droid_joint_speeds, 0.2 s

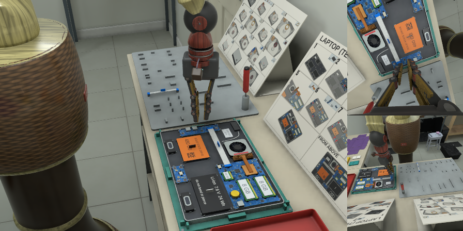R joints 12 26 44 90 0 20 -89, 528 -107 928, 0 0 -100, -97 23 0, 15. Torso joints 409. Camera 384 -1005 1539, 6 82 -56, 99 -10 -5

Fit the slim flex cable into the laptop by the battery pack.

[-0.42, -0.19, 0.11, 0.28, -0.02, -0.20, 1.71, 0.89, 0.000]
